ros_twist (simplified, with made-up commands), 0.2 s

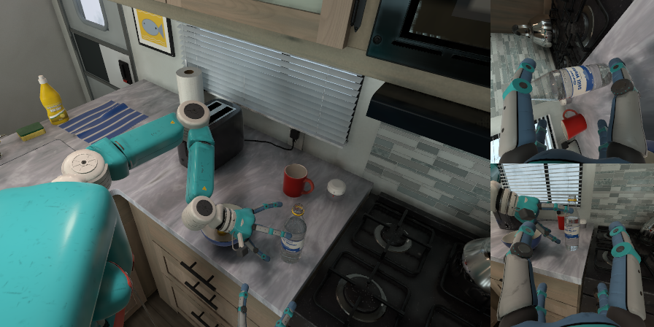R 437 -12 127, 47 87 -10, 59 -40 -70, 126, tips 0 -73 123, 73 0 123, 0 73 123, -73 0 123. L 490 199 129, 88 2 -47, -31 -71 -63, 126, tips 0 73 123, 73 0 123, 0 -73 123, -73 0 123. Camera 348 -320 819, 9 76 -65, 99 -11 1

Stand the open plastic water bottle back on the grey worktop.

right_twist: {linear: {x: 0.000, y: 0.000, z: 0.000}, angular: {x: 0.00, y: 0.00, z: 0.00}}
right_gripper: {position: 0.126}
right_thumb: {thumb_x: 0.000, thumb_y: 0.000, thumb_z: 0.000}
right_index: {index_x: 0.000, index_y: 0.000, index_z: 0.000}
right_middle: {middle_x: 0.000, middle_y: 0.000, middle_z: 0.000}
right_ring: {ring_x: 0.000, ring_y: 0.000, ring_z: 0.000}
left_twist: {linear: {x: 0.078, y: 0.000, z: -0.056}, angular: {x: 0.02, y: -0.53, z: 0.00}}
left_gripper: {position: 0.126}
left_thumb: {thumb_x: 0.000, thumb_y: 0.000, thumb_z: 0.000}
left_index: {index_x: 0.000, index_y: 0.000, index_z: 0.000}
left_middle: {middle_x: 0.000, middle_y: 0.000, middle_z: 0.000}
left_ring: {ring_x: 0.000, ring_y: 0.000, ring_z: 0.000}
